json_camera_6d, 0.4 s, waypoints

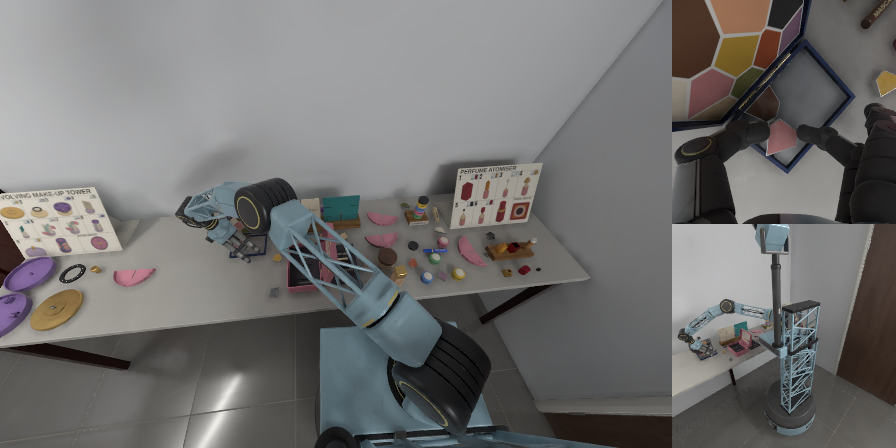R -445 91 1052, 31 50 81, 71 43 -55, 32, tips 0 -29 158, 30 109 169, 0 26 160, -30 110 168. Base. Camera 1703, 0 -63 -78
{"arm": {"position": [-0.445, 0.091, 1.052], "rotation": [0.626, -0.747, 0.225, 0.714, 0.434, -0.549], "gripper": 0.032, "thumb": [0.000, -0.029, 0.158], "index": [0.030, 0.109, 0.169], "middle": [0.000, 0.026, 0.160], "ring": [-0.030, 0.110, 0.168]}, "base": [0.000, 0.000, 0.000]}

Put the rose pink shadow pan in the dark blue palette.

{"arm": {"position": [-0.445, 0.094, 1.056], "rotation": [0.632, -0.742, 0.224, 0.709, 0.436, -0.554], "gripper": 0.017, "thumb": [0.000, -0.026, 0.157], "index": [0.030, 0.108, 0.169], "middle": [0.000, 0.021, 0.158], "ring": [-0.030, 0.110, 0.168]}, "base": [0.000, 0.000, 0.001]}
